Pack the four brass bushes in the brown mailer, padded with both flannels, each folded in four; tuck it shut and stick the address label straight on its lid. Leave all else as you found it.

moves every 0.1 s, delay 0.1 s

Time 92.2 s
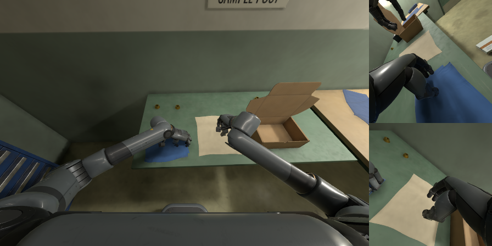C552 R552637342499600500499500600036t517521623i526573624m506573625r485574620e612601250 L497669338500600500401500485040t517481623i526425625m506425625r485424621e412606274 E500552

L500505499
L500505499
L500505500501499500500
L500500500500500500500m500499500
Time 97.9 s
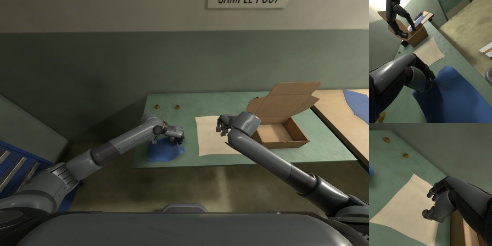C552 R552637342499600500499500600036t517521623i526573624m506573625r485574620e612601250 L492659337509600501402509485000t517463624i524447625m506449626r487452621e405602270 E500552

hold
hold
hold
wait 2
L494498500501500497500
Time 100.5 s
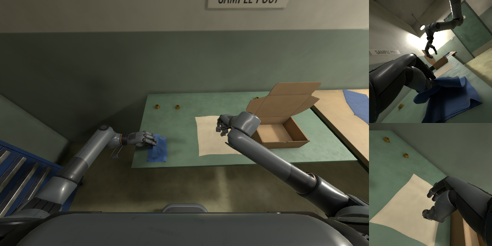C552 R552637342499600500499500600036t517521623i526573624m506573625r485574620e612601250 L458658332570570510430571490000t516463624i524446625m506449626r487452621e400608248 E500552

hold
hold
hold
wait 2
L499501500501500498500
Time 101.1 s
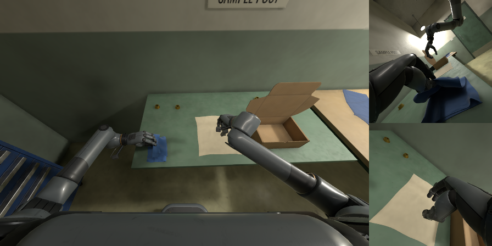C552 R552637342499600500499500600036t517521623i526573624m506573625r485574620e612601250 L458658332570570510430571490000t516463624i524446625m506449626r487452621e401608248 E500552

L497503499501499495500
L496504499501499493500
L495504499501500492500
L495504499501500492500
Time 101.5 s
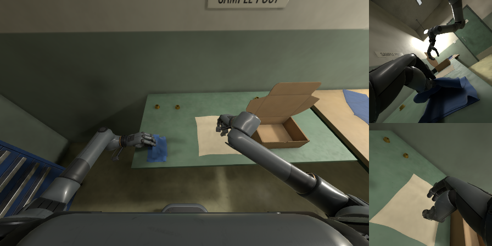C552 R552637342499600500499500600036t517521623i526573624m506573625r485574620e612601250 L456659332576564512436577491000t516463624i524446625m506449626r487452621e402610248 E500552

L495505499501500491500
L496506499501500491500
L496505499501500492500
L496504499501500493500
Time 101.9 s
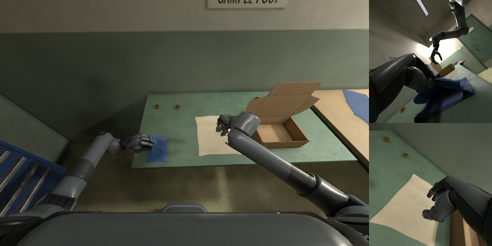C552 R552637342499600500499500600036t517521623i526573624m506573625r485574620e612601250 L455661331583553513447584492000t516463624i524446625m506449626r487452621e407612251 E500552

L497503499501500494500
L498502499
Le498498503
L500500500
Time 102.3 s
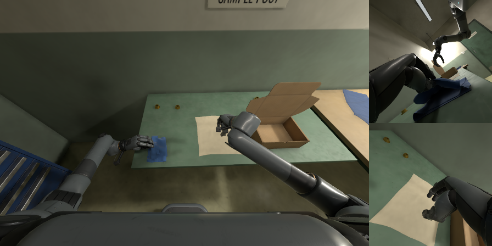C552 R552637342499600500499500600036t517521623i526573624m506573625r485574620e612601250 L454662331587548514453588493000t516463624i524446625m506449626r487452621e409613254 E500552

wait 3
Lt505464482i498521490
Lt504474488i499513493m500506495r500495500
Lt501495497i500496499m500493498r499490500
Lt500510500i501488500m500485499r498482500
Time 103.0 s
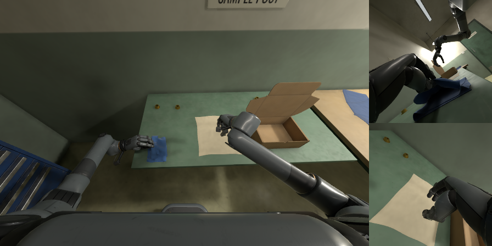C552 R552637342499600500499500600036t517521623i526573624m506573625r485574620e612601250 L454662331587548514453588493000t516463624i524446625m506448626r487452621e409613255 E500552

Lt500514500i501486499m500485499r499484501
Lt500516501i501488500r499489500
Lt500507500i500495500m500496500
hold
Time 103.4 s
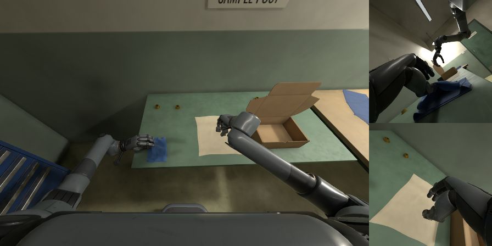C552 R552637342499600500499500600036t517521623i526573624m506573625r485574620e612601250 L454662331587548514453588493024t517473623i525433624m506432624r486433622e409613255 E500552

Lt500499500i500501500
hold
hold
L495499499500500502500t500502500i500498500m500498500r500498500
L490497498499500504500t500502500
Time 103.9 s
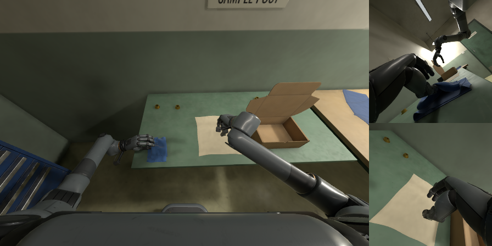C552 R552637342499600500499500600036t517521623i526573624m506573625r485574620e612601250 L454662331587548514453588493027t517475623i525432625m506432624r486432621e409613255 E500552

L488496498499500505500
L488496498499500505500
L486495498499500506500
L487493498499500508500
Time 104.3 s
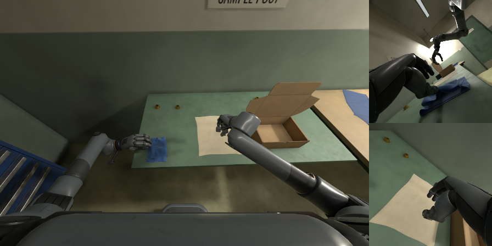C552 R552637342499600500499500600036t517521623i526573624m506573625r485574620e612601250 L448660330583555513446584491030t517477623i526430625m506430625r485430621e405611252 E500552

L491492498498500511500
L496491499498500514500
L500491499498500516500
L503491500497500516500e480482492
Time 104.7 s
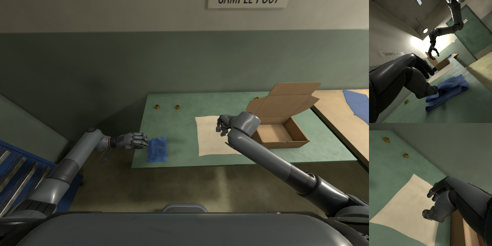C552 R552637342499600500499500600036t517521623i526573624m506573625r485574620e612601250 L444657330571569511431572489031t517477623i526430625m506430625r485430621e398607247 E500552

L504491500497500516500
L505491500498500516500
L506490500498500516500
L507490501498500516500
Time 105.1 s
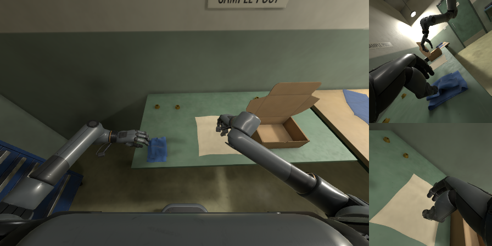C552 R552637342499600500499500600036t517521623i526573624m506573625r485574620e612601250 L445654330552585508416552487031t517477623i526430625m506430625r485430621e390599244 E500552

L507491501498500514500
L506492500498500513500
L505493501499500512500
L504494501499500511500
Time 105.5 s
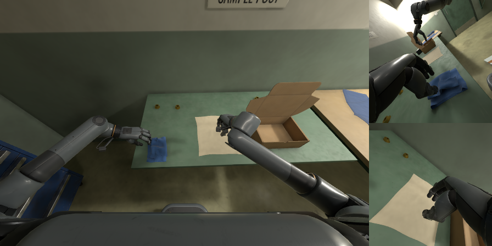C552 R552637342499600500499500600036t517521623i526573624m506573625r485574620e612601250 L448650330532595505407532485031t517477623i526430625m506430625r485430621e385591246 E500552

L504494500499500510500
L504494500499500509500
L503497500499500505500
hold
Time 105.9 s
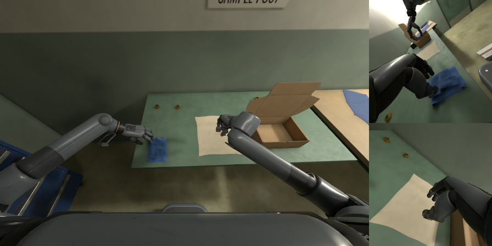C552 R552637342499600500499500600036t517521623i526573624m506573625r485574620e612601250 L449648330518598503403518485031t517477623i526430625m506430625r485430621e383586249 E500552

hold
L506502500500500502500t500497500i500503500m500503500r500504500
L513505500500500504500t500495500i500505500m500505500r501506500
L517506500499501505500t500495500m500505500
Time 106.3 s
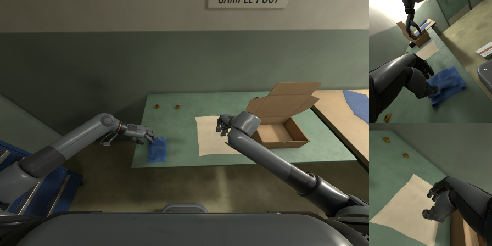C552 R552637342499600500499500600036t517521623i526573624m506573625r485574620e612601250 L451649330516599502402516485028t517475623i526431625m506431625r486432621e383586250 E500552

L519507500499500506500t500496500i500505500m500505500r500505500
L522508500499500506500t500496500i500505500m500505500
L524509499499500507500t500499500i500502500m500501500
L523511499500500508500t501494498i500504499m500502499
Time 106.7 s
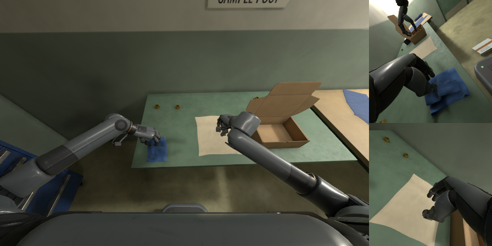C552 R552637342499600500499500600036t517521623i526573624m506573625r485574620e612601250 L459652330507600500401507485016t517470623i525437625m506437625r486438621e386589254 E500552

L522512499500500508500t500499500i500501500m500501500
L518514499499500505500t500496499i500503499
L512516500500500502500t500492498i500505498m500503499
L506517500500500501500t501486496i499508498m500504499
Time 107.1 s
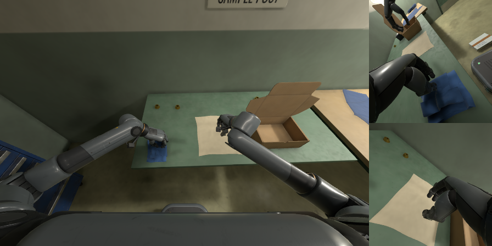C552 R552637342499600500499500600036t517521623i526573624m506573625r485574620e612601250 L467658330497600499401497485011t517467623i525440624m506438624r486438621e391593260 E500552

L503514499500500501500t500503501i500498501m500500501
L501508499t500502501i500498501m500500501
L501503500t499509503i500494502m500498501
Li500497501
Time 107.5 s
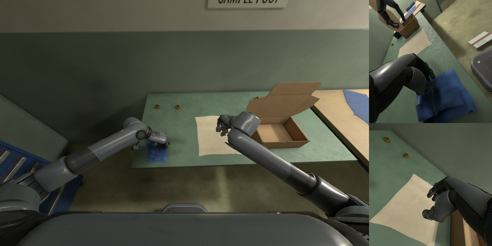C552 R552637342499600500499500600036t517521623i526573624m506573625r485574620e612601250 L469663330496600499401496485006t517463622i525441624m506440625r486438621e393596261 E500552

hold
Lm500499500
L499502500
L499504500
L500505500
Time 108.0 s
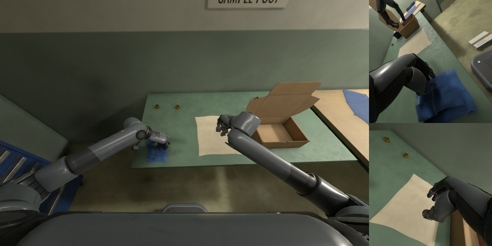C552 R552637342499600500499500600036t517521623i526573624m506573625r485574620e612601250 L469663330496600499401496485012t516468624i525439625m506439625r486438621e393596261 E500552

L500506500
L500506500
L501505499
L501505500
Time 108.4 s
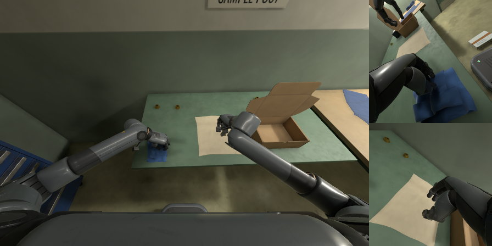C552 R552637342499600500499500600036t517521623i526573624m506573625r485574620e612601250 L469666330496600499401496485013t516468624i525439625m506438625r486438621e394597261 E500552

L500505500
L500505500
L500506500
L500506500
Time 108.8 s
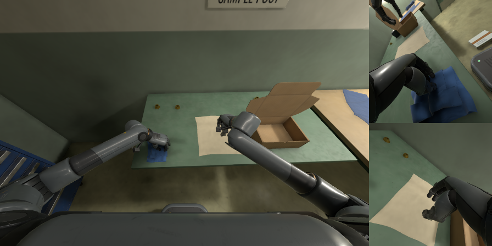C552 R552637342499600500499500600036t517521623i526573624m506573625r485574620e612601250 L469668330496600499401496485013t516468624i525439625m506438625r486438621e395598261 E500552

L499505500
L499505500
L500499500
hold
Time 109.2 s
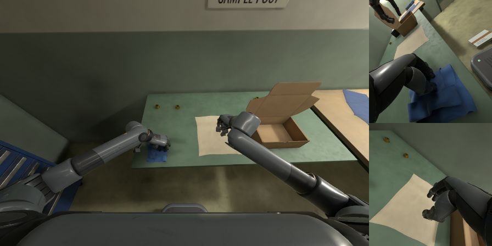C552 R552637342499600500499500600036t517521623i526573624m506573625r485574620e612601250 L469670330496600499401496485012t516468624i525439625m506439625r486438621e395599261 E500552

Li500499500
hold
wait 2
Lt500503500i500498500m500498500r500498500
L498500499t500505500i500496500m500495500r500496500
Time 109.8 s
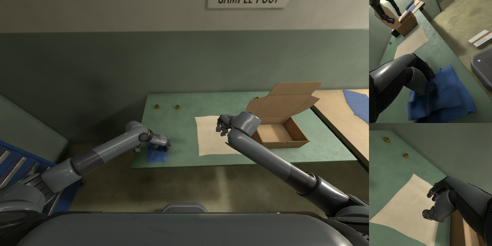C552 R552637342499600500499500600036t517521623i526573624m506573625r485574620e612601250 L469670330496600499401496485013t516468624i525438625m506438625r486438621e395599261 E500552

L496501499t500502500i500498500m500498500r500498500
L495501499t500506500i501494500m500494500r499494500
L494500499500500501500t500502500i500498500m500498500r500498500
L494500500t500507500i501492500m500493500r499493500
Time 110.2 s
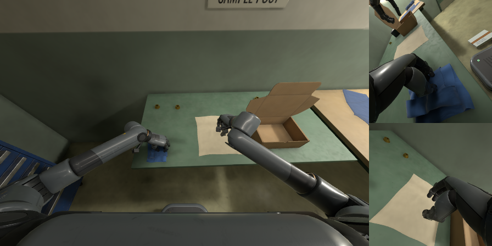C552 R552637342499600500499500600036t517521623i526573624m506573625r485574620e612601250 L467670330496600499401496485023t516473624i525434625m506434625r486433621e395598260 E500552

L495500500500500501500t500502500i500496500m500498500r500499500
L495500499t500507500i501493500m500494500r499494500
L495500499500500501500t500502500i500498500m500499500r500499500
L495500499t500507500i501494500m500494500r499493500
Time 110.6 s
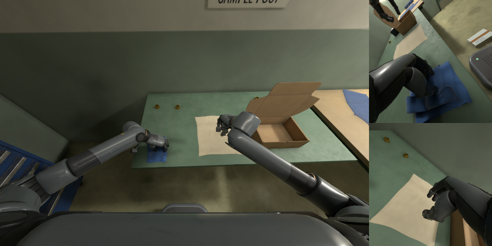C552 R552637342499600500499500600036t517521623i526573624m506573625r485574620e612601250 L465670329495600499401495485034t516478624i526427625m506428625r485428621e393597260 E500552

L495500499t500502500i500498500m500498500r500498499
L495500499500500501500t500507500i501492500m500493500r499493499
L495500499t500502500i500497500m500498500r500499500
L495500499t501507500i501492500m500493500r499494500
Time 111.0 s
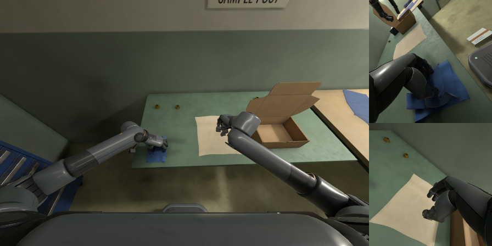C552 R552637342499600500499500600036t517521623i526573624m506573625r485574620e612601250 L462670329494600499401494485044t516483624i526421625m506423625r485423621e393596259 E500552

L495500499500500501500t501502500i500496500m500498500r500498500
L495500499t500507500i501491500m500493500r499493500
L495500499t500502500i500496500m500498500r500498500
L495500499t500507500i501492499m500493500r499493500
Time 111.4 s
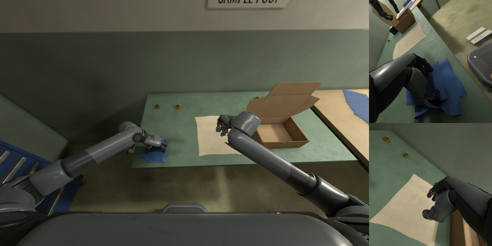C552 R552637342499600500499500600036t517521623i526573624m506573625r485574620e612601250 L460670329493600499401493485056t517488624i527414625m506417625r484418621e392596258 E500552

L495500499500500501500t500503500i500496500m500497500r500497500
L495499500t500508500i501492499m500492500r499492500
L495500500t500514499i501488499m500487499r499489500
L497500500t500521498i501485499m500483499r499485500
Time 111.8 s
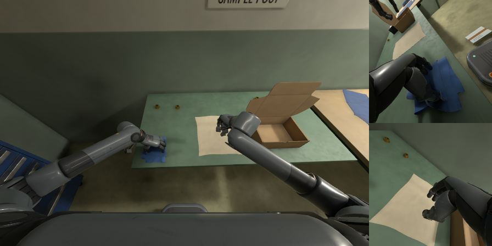C552 R552637342499600500499500600036t517521623i526573624m506573625r485574620e612601250 L458669328492600499401492485069t517494624i528407624m506411625r484411621e391595258 E500552

Lt500518498i501486498m500482499r499487500
Lt500509499i501494499m500485500
L500500500500500501500i500501500m500490499r499494500
hold
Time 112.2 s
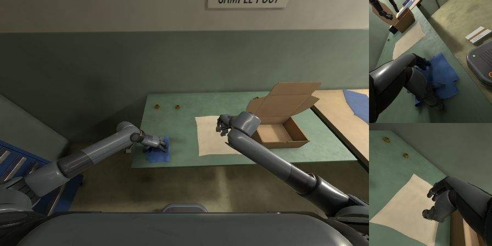C552 R552637342499600500499500600036t517521623i526573624m506573625r485574620e612601250 L457669328492600499401492485096t517514622i529392623m506390624r482396621e390594257 E500552

hold
Lm500501500
Lm500502501
Lm500503501
Lm500503501
Lm500504501
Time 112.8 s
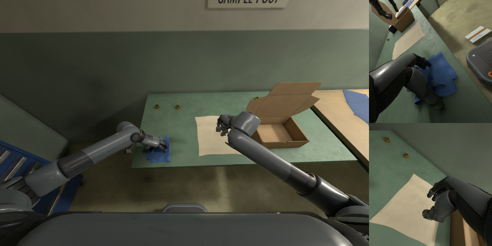C552 R552637342499600500499500600036t517521623i526573624m506573625r485574620e612601250 L457669328491600499402491485096t517512622i529394623m506388624r482393621e390594257 E500552

Lm500504501
Lm500504501
Lm500504500
hold
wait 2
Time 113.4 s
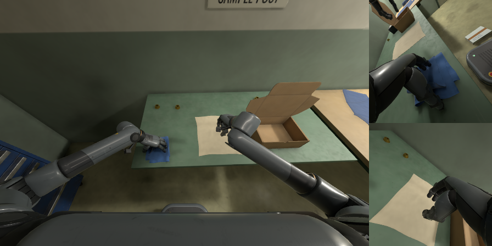C552 R552637342499600500499500600036t517521623i526573624m506573625r485574620e612601250 L458669328491600499401491485096t517513622i529394623m506394624r482393621e390594257 E500552

hold
Lm500501501
hold
hold
hold
hold
Lm500501500
Lm500500499
Lm500499500
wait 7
L500498500
L500496500499500500500
L500494500
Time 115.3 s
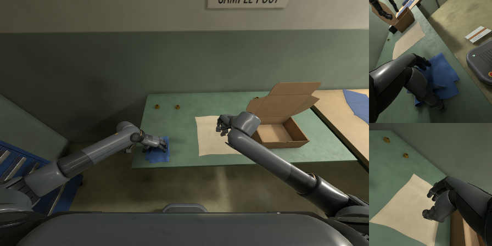C552 R552637342499600500499500600036t517521623i526573624m506573625r485574620e612601250 L457669328491600499402491485096t517513622i529394623m506393625r482393621e390594257 E500552

L500493500500500499500t500491502i499508502m500503500r500503500
L500493500t500485502i499514502m500509500r501508500
L500493500500500499500t500483501i498516501m500512499r501511500
L500492500t500488500i499512500m500511500r501511500
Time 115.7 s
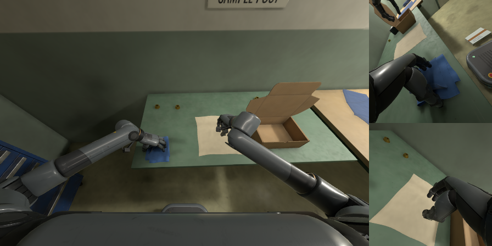C552 R552637342499600500499500600036t517521623i526573624m506573625r485574620e612601250 L457666328492600499401492485090t517505623i528401625m506396625r482397621e389593257 E500552

L501492500500500499500t500489500i499511500m500512500r501511500
L501491500t500488500i499512500m500513500r501511500
L502490501500500499500t500485500i499512500m500512500r501511500
L504491501t500488500i499512500m500512500r501511500
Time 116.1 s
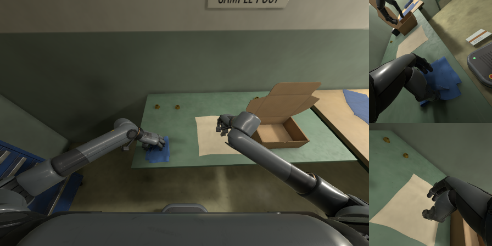C552 R552637342499600500499500600036t517521623i526573624m506573625r485574620e612601250 L458663328494600499401494485058t517489624i527417625m506412625r484411621e388592257 E500552

L505492501500500499500t500492500i500505500m500512500r501512500
L507494502t500499500i500505500m500511500r501512500
L508495503500500499500t500498500m500505500r500505500
L509496503t500500499m500500499r500504500
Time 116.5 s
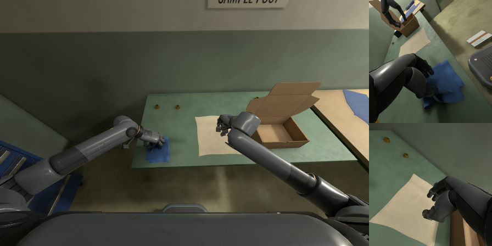C552 R552637342499600500499500600036t517521623i526573624m506573625r485574620e612601250 L460659329495600499401495485034t517478624i526428625m506427625r485425621e389591258 E500552

L509496503t501492498i500506499m500501499
L509497502t500499500i500501500m500501500
L508498502t500494499i500504499m500503500
L507498502500500499500t499503501i500497500m500500501
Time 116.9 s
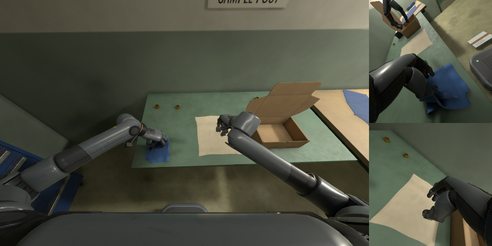C552 R552637342499600500499500600036t517521623i526573624m506573625r485574620e612601250 L464658330496600499401495485027t517474623i525433624m506429624r485429621e390592260 E500552

L506498502m500501500
L506498502
L506498502
L506498502
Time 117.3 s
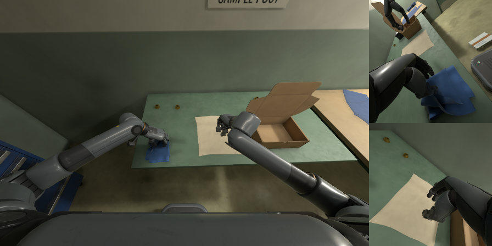C552 R552637342499600500499500600036t517521623i526573624m506573625r485574620e612601250 L467657331496600499401496485030t516476623i526430624m506430624r485429621e391593262 E500552

L505499501
hold
hold
L500500500
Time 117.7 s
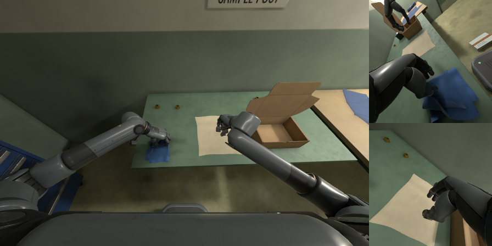C552 R552637342499600500499500600036t517521623i526573624m506573625r485574620e612601250 L469656332496600499401496485030t516477624i526430624m506430624r485429621e392594263 E500552

hold
L500500501500501500500t500497500i500502500m500502500r500504500
L501501505500503500500t500495500i500504500m500504500r501506500
L501502508500506500500
L502503512500508500500t500496500i500504500m500504500r500506500
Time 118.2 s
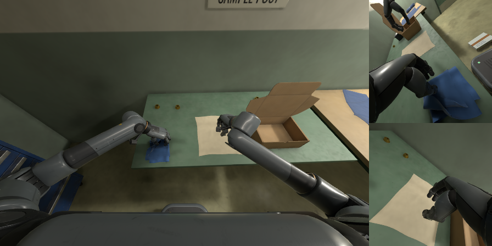C552 R552637342499600500499500600036t517521623i526573624m506573625r485574620e612601250 L469657333496600499401496488024t516473624i525432624m506433624r486434621e393594264 E500552

L502505514500510500500t500496500i500504500m500504500
L502507513501509500500t500496500i500504500m500504500
L502509511501508500500t500498499i500501500m500501500
L501510507500505500500t501490497i500505498m500502499
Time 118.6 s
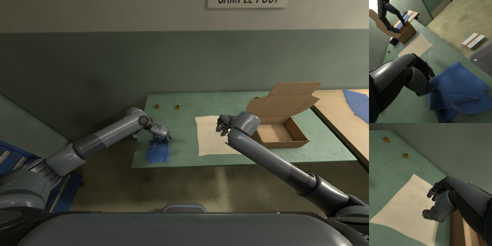C552 R552637342499600500499500600036t517521623i526573624m506573625r485574620e612601250 L470660339496600500400496502015t517469624i525437624m506437624r486438621e397595270 E500552

L500510503500503500500t500499500i500501500m500500501
L500506501t501493499i500504500m500502500
Lt501490497i500506499m500503499
Lt500503501i500500501m500501500
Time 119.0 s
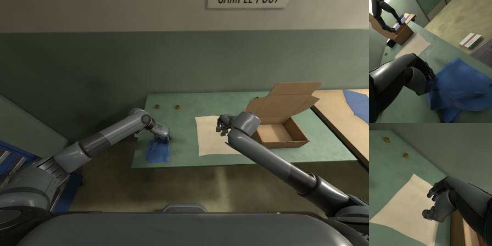C552 R552637342499600500499500600036t517521623i526573624m506573625r485574620e612601250 L470663340497600500400497506008t517463622i525440624m506438624r486438621e400596273 E500552

Li500497501
hold
L500502500
L500504500
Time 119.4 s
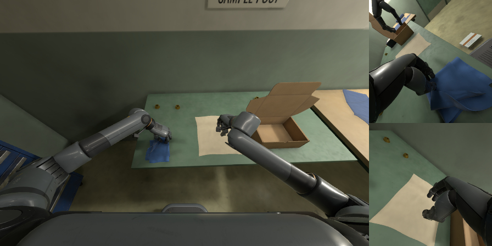C552 R552637342499600500499500600036t517521623i526573624m506573625r485574620e612601250 L470663340497600500400497506011t517467623i525439625m506439625r486438621e400596273 E500552

L500505499t500501500
L500505499
L500505500
L500505500
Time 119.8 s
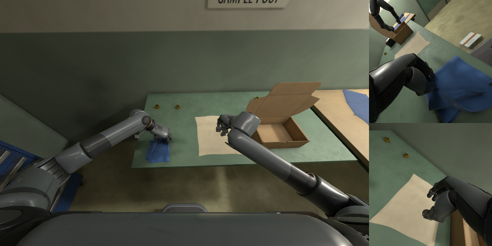C552 R552637342499600500499500600036t517521623i526573624m506573625r485574620e612601250 L470665340496600500400496506013t517468623i525438625m506439625r486438621e400597273 E500552

L500505500
L500505500
L500505500
L500505499
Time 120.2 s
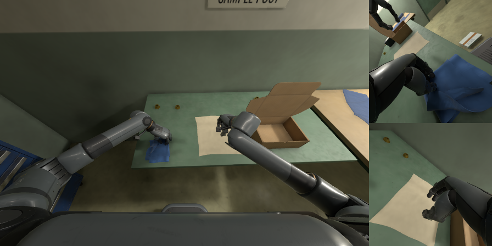C552 R552637342499600500499500600036t517521623i526573624m506573625r485574620e612601250 L470667340497600500400497506013t517468623i525438625m506439625r486438621e401597273 E500552

L500505499
L500505500
L499505500
L499505500
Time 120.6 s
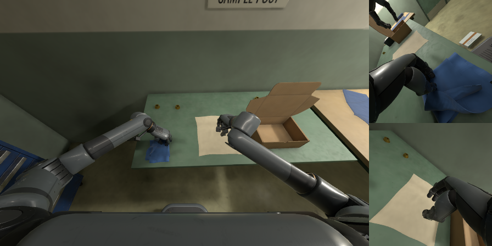C552 R552637342499600500499500600036t517521623i526573624m506573625r485574620e612601250 L470670340497600500400497506013t517468623i525438625m506439625r486438621e402598273 E500552

L500505500
L500505500
L500499500m500499500r500499500
L499499500
